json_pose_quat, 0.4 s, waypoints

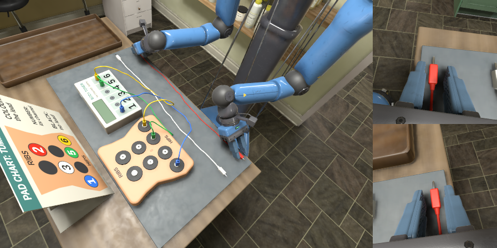R 300 -481 31, -14 -73 -67, -98 18 1, 28. L 417 195 32, 18 70 -69, 97 -25 0, 28. Base. Camera 834 178 686, -48 -26 -84, -64 76 12
{"right": {"position": [0.300, -0.481, 0.031], "rotation": [0.315, 0.586, -0.700, 0.260], "gripper": 0.028}, "left": {"position": [0.417, 0.195, 0.032], "rotation": [0.242, -0.726, -0.563, -0.312], "gripper": 0.028}, "base": [0.000, 0.000, 0.000]}

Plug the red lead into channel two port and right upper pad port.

{"right": {"position": [0.300, -0.481, 0.029], "rotation": [0.314, 0.586, -0.700, 0.261], "gripper": 0.000}, "left": {"position": [0.416, 0.195, 0.029], "rotation": [0.240, -0.728, -0.560, -0.313], "gripper": 0.000}}
